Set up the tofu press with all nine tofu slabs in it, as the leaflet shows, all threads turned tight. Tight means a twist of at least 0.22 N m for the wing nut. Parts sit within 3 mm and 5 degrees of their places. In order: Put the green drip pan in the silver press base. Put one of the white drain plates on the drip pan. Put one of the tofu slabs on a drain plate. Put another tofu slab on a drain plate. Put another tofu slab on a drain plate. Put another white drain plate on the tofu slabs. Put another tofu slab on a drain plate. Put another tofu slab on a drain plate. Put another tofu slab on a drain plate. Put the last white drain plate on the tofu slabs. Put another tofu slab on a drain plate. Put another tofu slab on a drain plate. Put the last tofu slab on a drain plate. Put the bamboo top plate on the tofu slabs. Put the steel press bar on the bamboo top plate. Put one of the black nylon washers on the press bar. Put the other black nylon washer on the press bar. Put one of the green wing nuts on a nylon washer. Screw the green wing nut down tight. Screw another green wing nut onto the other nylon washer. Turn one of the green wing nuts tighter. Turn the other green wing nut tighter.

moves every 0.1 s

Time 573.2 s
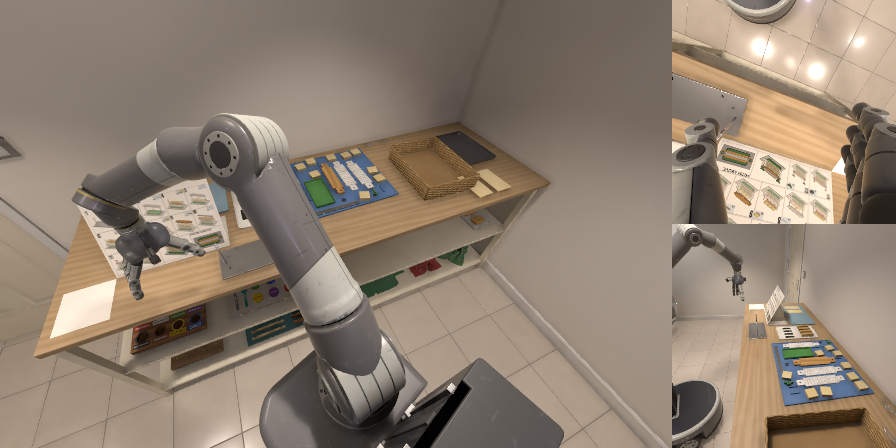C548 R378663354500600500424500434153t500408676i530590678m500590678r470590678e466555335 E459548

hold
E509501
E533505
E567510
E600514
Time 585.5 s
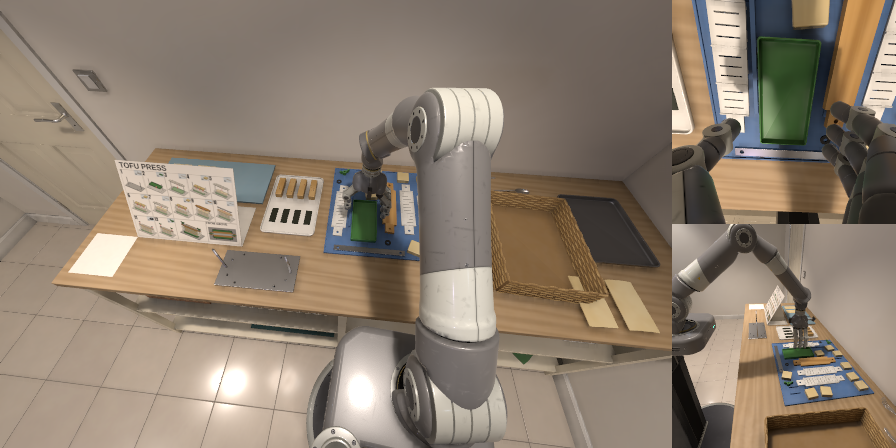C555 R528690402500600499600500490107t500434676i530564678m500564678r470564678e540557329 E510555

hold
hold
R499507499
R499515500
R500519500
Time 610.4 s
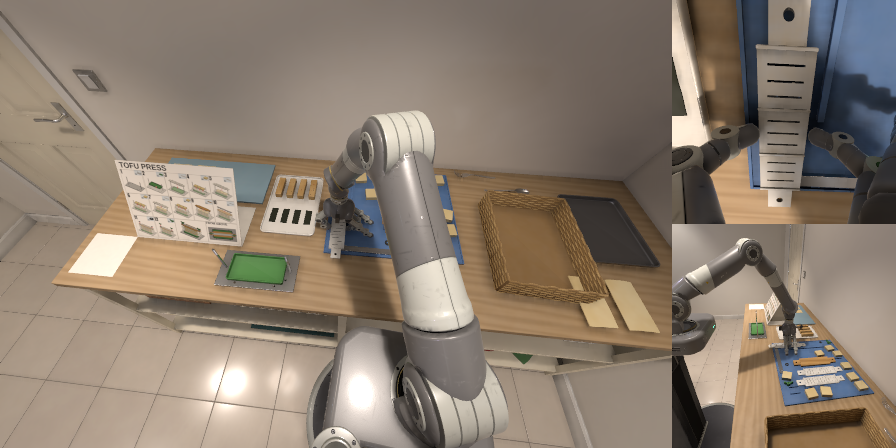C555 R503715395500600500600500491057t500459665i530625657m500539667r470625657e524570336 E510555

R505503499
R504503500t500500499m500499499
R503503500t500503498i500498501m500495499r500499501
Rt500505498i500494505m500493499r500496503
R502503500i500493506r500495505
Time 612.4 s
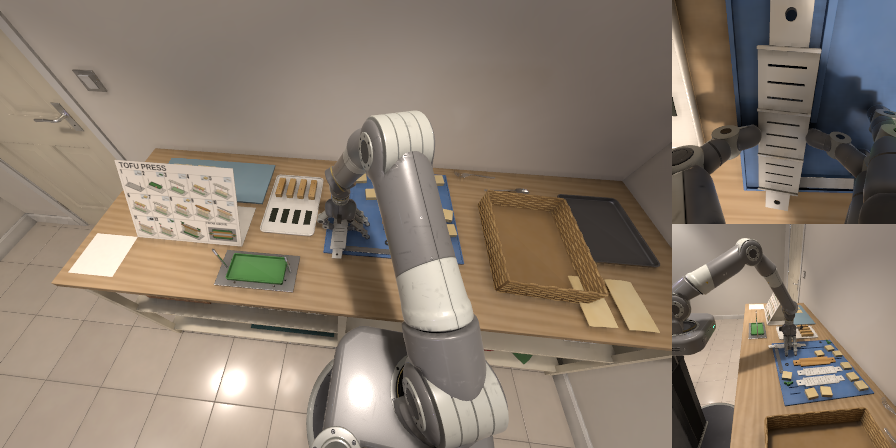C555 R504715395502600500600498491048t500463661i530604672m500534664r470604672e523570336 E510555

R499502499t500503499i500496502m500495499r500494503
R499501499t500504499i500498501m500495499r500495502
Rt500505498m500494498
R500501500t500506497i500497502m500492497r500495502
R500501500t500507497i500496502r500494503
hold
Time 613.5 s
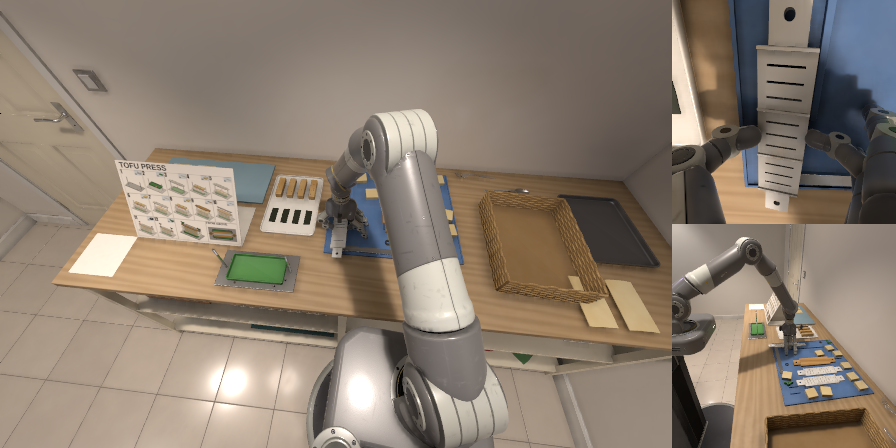C555 R504714395501600500600499491048t500462661i530599675m500534663r470597675e524569335 E510555

R500493500i500499500r500497502
R500491500
R500487500i500499500
R500484500i500497501
R500483499
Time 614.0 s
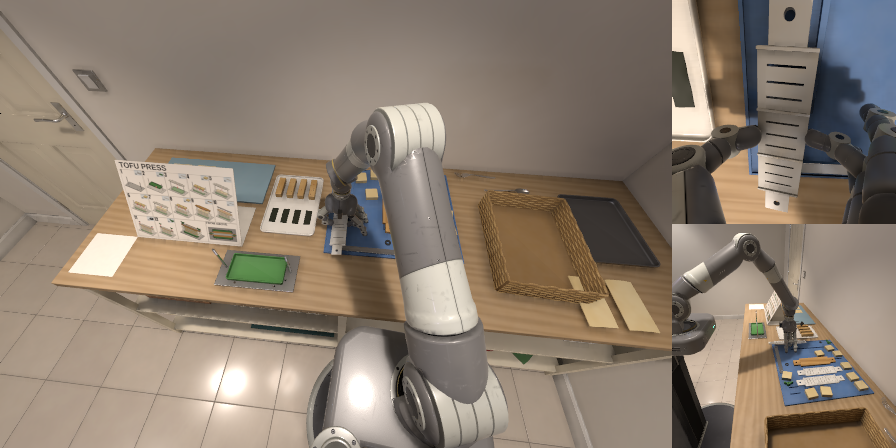C555 R504707395500600500600500491049t500462661i530597675m500534663r470595676e525565333 E510555

R500484500
R500491500
R501497500
hold
hold
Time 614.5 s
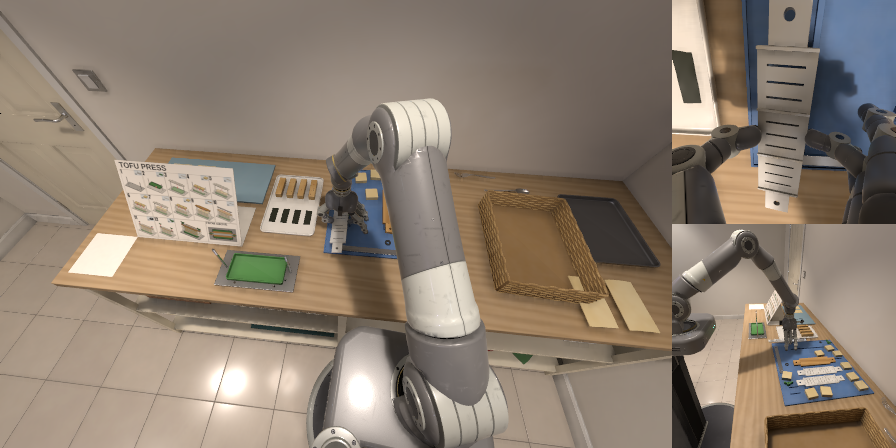C555 R504704395500600500600500491049t500462661i530596676m500534663r470595676e526562331 E510555

R492495496499495500500
R484490491499490501500
R476485487499486501500
R474483484499483501500
R471482483498482501500
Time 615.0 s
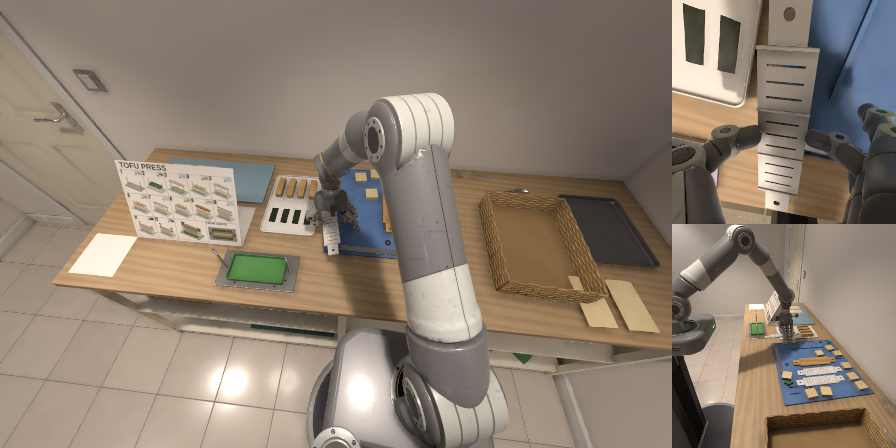C555 R494697389499600498599502515049t500462661i530596676m500534663r470595676e524558328 E510555

R471483483498481501500
R471482483498481502500
R472482483498482502500
R472482484498482502500
R471483483498482501500
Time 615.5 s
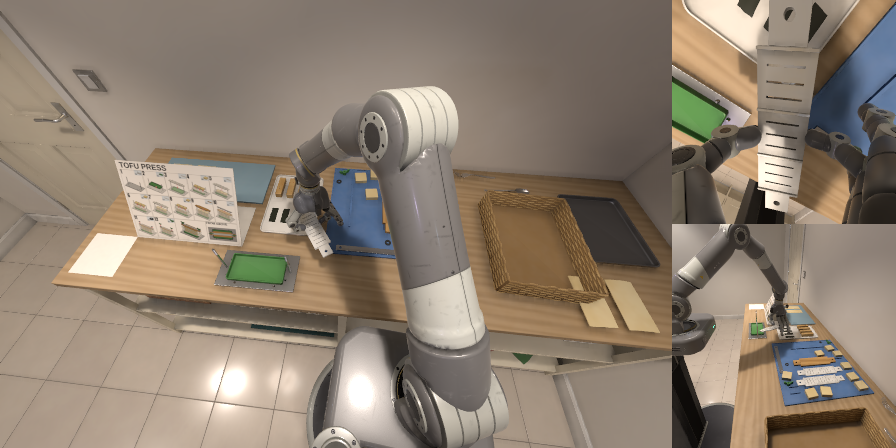C555 R478688380497600494587505549049t500462661i530596676m500534663r470595676e522554323 E510555

R470484483498482501500e497497496
R470485483498482502500
R471488483498482502500
R471490483498482502500
R469492482498482502500
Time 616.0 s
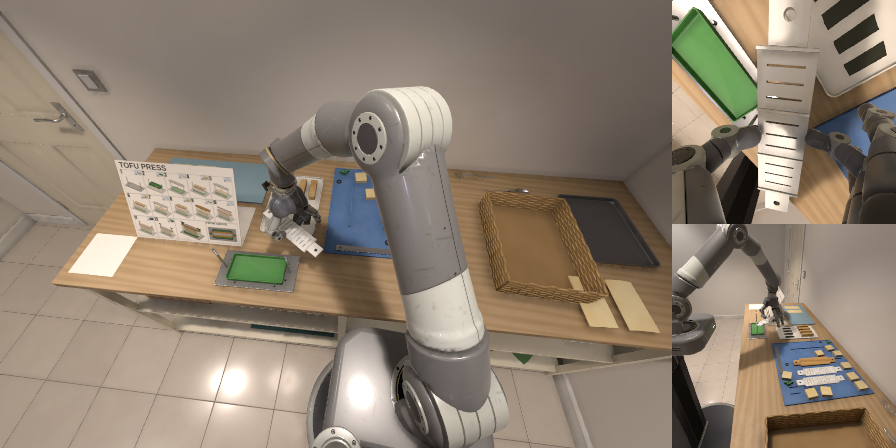C555 R461681370497599490565509575049t500462661i530596676m500534663r470595676e519552321 E510555

R468493482498482503500
R469495482498482503500
R469497481498482503500
R468499481499482503500
R468500482499482503500
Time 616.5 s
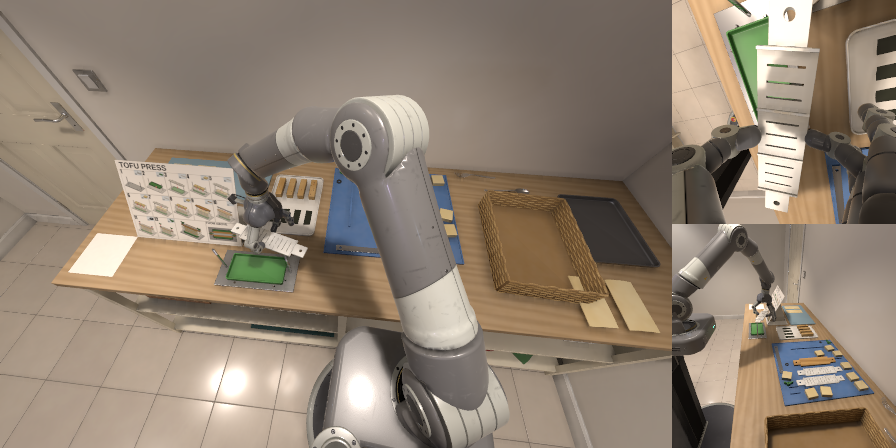C555 R443679360496599486534514593049t500462661i530596676m500534663r470595676e513555321 E510555

R467500481498482504500
R469500482499483504500
R475500485499486503500
R482499489499490502500
R491499495
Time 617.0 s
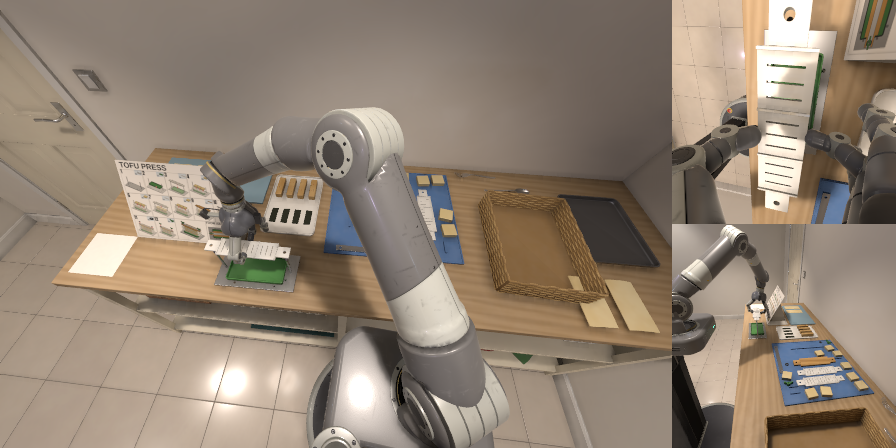C555 R430679352495598483508517598049t500462661i530596676m500534663r470595676e507560322 E510555

R498499499
R501500500500500500500
hold
R500501500
R500505500
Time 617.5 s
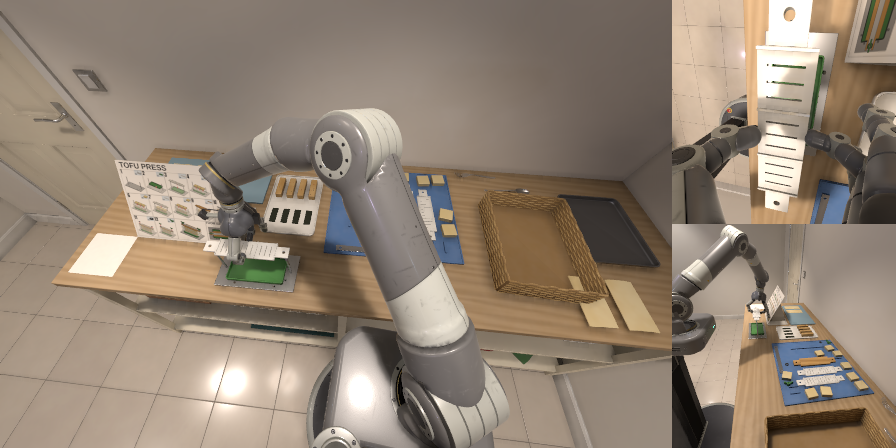C555 R429680352495598483508517598049t500462661i530596676m500534663r470595676e506560322 E510555

R501510500
R500512500501500500500
R500512500
R500513500501500500500
R500517500502500500500
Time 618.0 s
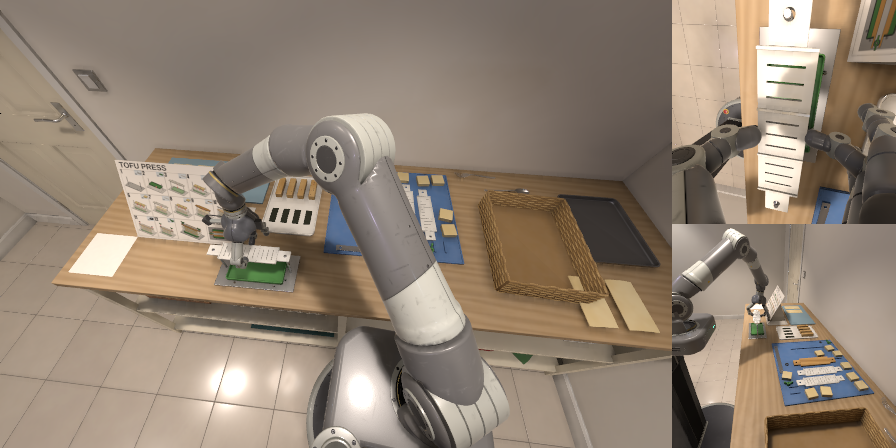C555 R429687352496599485508516598049t500462661i530596676m500534663r470595676e505563323 E510555

R500525499504500500500
R500531499506500500500e491510503
R500533499506500500500
R500533499506500500500
R500529499506500499500
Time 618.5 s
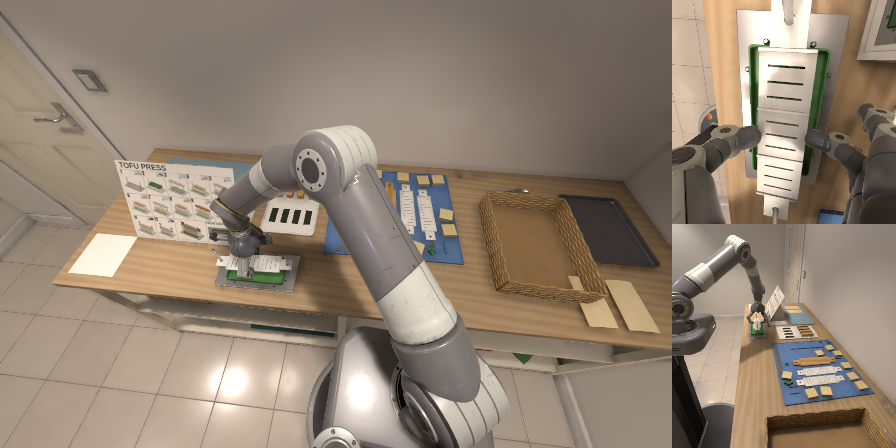C555 R430704352497600494508506599048t500462661i530596676m500534663r470595676e499568324 E510555

R500523499505500499500t500506497i500499500m500495499
R500514500t500502499m500498500
R500506500t500499501i500501500m500501501
Rt500497504i500501500m500502504
Rt500497505m500502505
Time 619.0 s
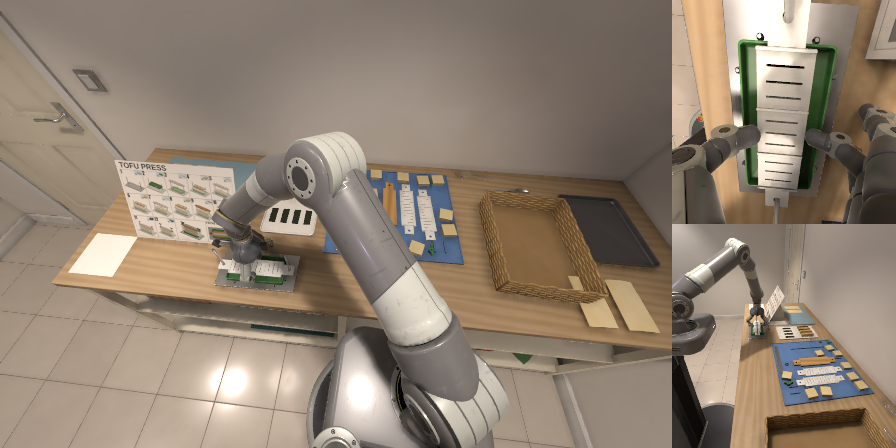C555 R429709352497600497508503600053t500460663i530596676m500536666r470595676e495571324 E510555

Ri500501499r500502499
Ri500513493m500502502r500513493
R501498500t500498501
R501486500t500500499m500501500r500511494
R503474502
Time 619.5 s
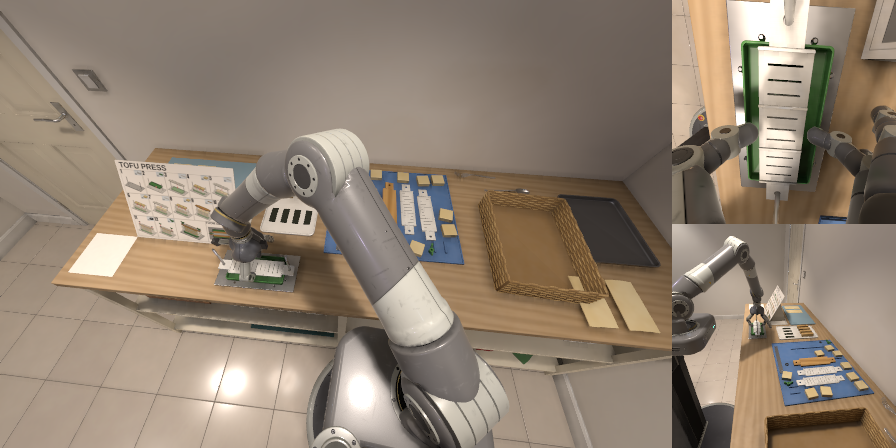C555 R430705352497600497508503600057t500458667i530608669m500538668r470607670e497569323 E510555

R512467510t500500499i500509494m500501500r500510494
R524467519500499500500i500512491r500512491
R531468525i500513491m500502500r500512491
R533470527500499500500i500509493r500506495
R534471528i500506495r500503497
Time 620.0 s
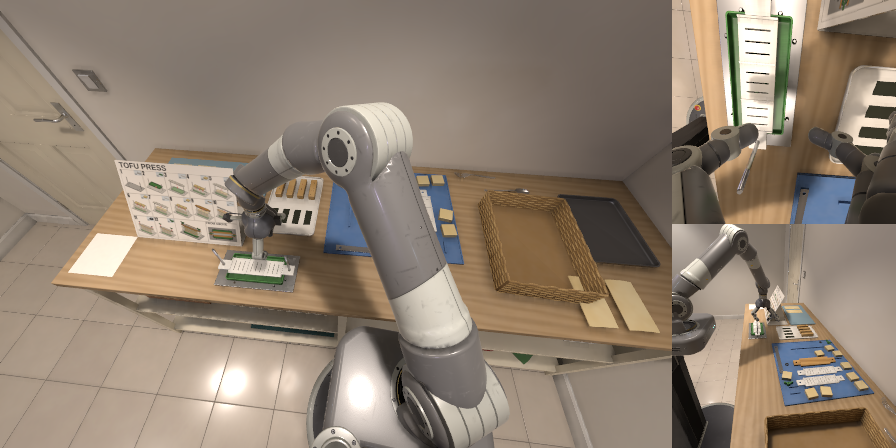C555 R444688363497600498507502600059t500458666i530623659m500540668r470619662e509558322 E510555

R534470528r500505496
R534470528500499499500r500505496
R532471526i500503497r500507494e524490499
R526477521
R519484516
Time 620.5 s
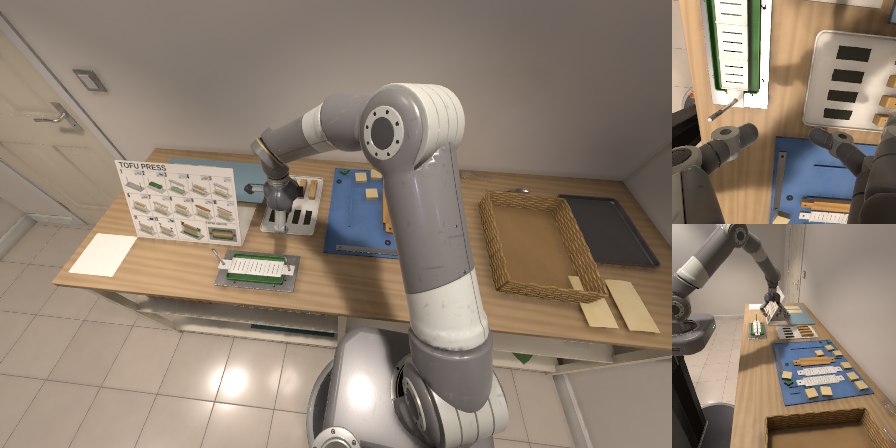C555 R460673377497600498506502600059t500458666i530622659m500540668r470624658e522551321 E510555

R509492508
R502498502
hold
hold
Rt500500501i500503497
Rt500493505i500499501m500507504r500496503
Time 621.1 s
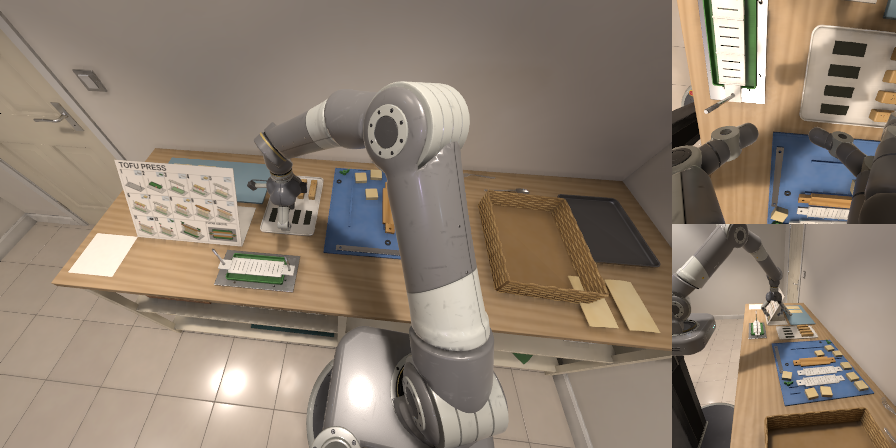C555 R462672378497600498506502600059t500457666i530622659m500540669r470624657e524551321 E510555

Rt500477512i500491507m500523510r500487510
Rt500464512i500480514m500534511r500475517
Rt500457505i500473516m500541505r500474516
Ri500477513r500478512
Ri500485507m500515499r500487506
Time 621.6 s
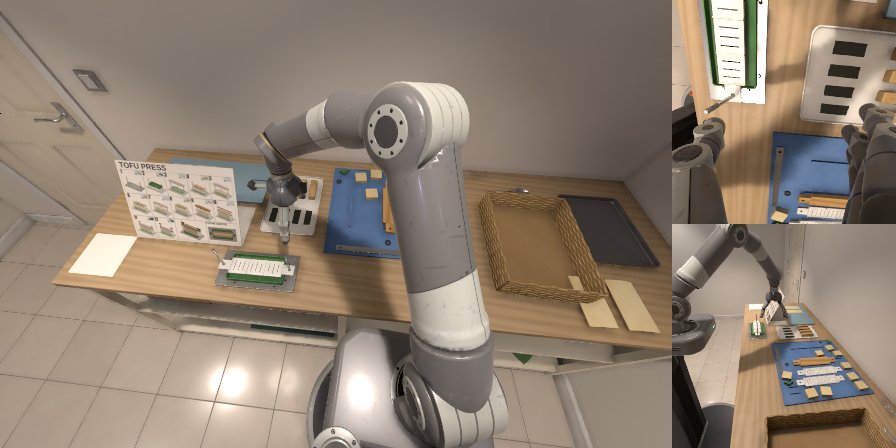C555 R462672378498600498506502600152t500411677i530595677m500586679r470594677e524551321 E510555

Rm500507499
hold
R502500502t500503500i500495500m500496500r500495501
R510503508501499500500t500511500i500488500m500488500r500488500
R520508516t500511500
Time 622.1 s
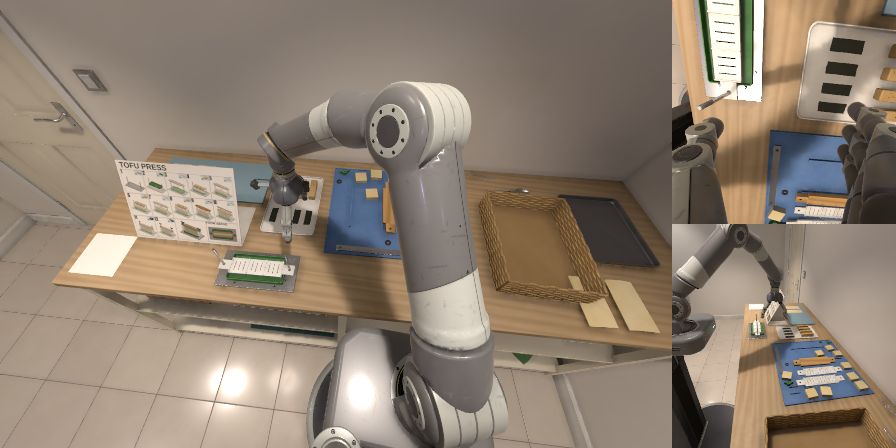C555 R465673381498600499505501600144t500415677i530582679m500582679r470582679e525551321 E510555

R530512524500499500500t500510499i500490499m500490499r500490499
R536515529500499500500t500507499i500490499m500489499r500490499
R538516531501498500500t500506500i500490500m500489500r500489500
R538515531t500506500i500489500m500488500r500488500
R538515531501499499500t500507500i500488500m500487500r500488500
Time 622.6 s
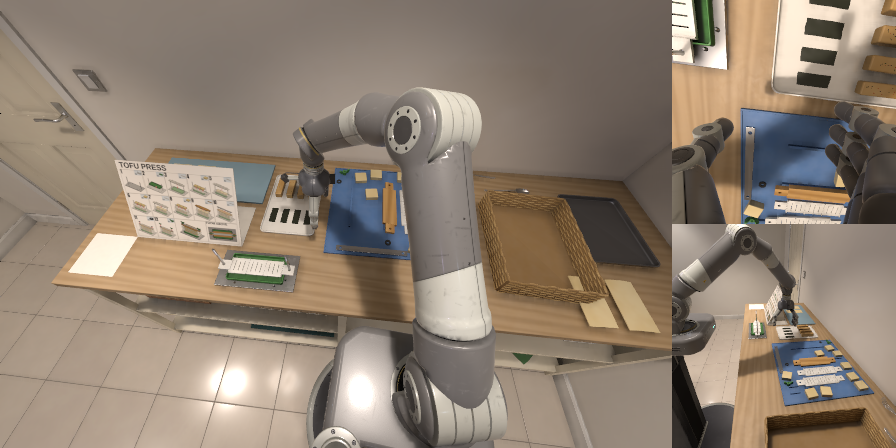C555 R484681397498600499502501600117t500426677i530567678m500566678r470566678e532557328 E510555

R538515531501499499500t500508499i500489500m500488500r500488500
R538515531501498500500t500508499i500489500m500488500r500488500
R538515531t500509499i500488500m500488500r500488500
R538516530501499500500t500509500i500488500m500488500r500488500
R537516530502498499500t500510500i500488500m500490500r500489500e518521514
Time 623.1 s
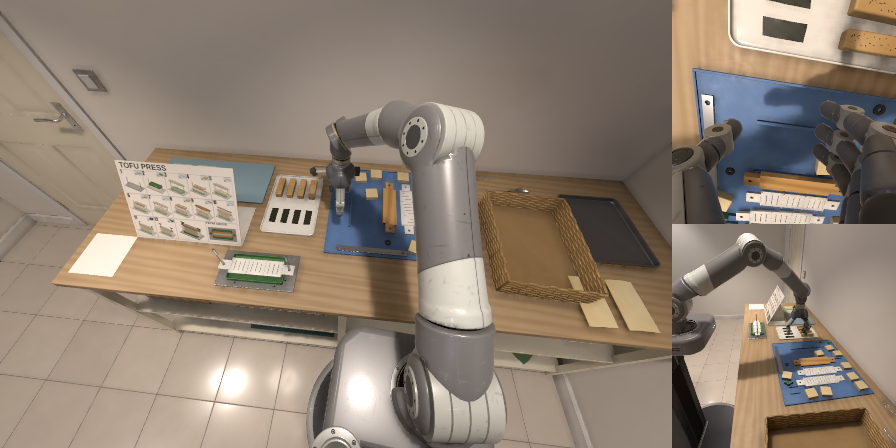C555 R505690414499600500499500600088t500437676i530549678m500548678r470549678e541567336 E510555

R538515531t500511500i500495500m500495500r500495500e518523514
R538515531501499500500t500511500i500495500m500496500r500495500
R538515531501498500500t500511500m500498500
R537515531t500501500i500499500m500499500r500499500
R537515530502499499500t500503500i500497500m500497500r500497500
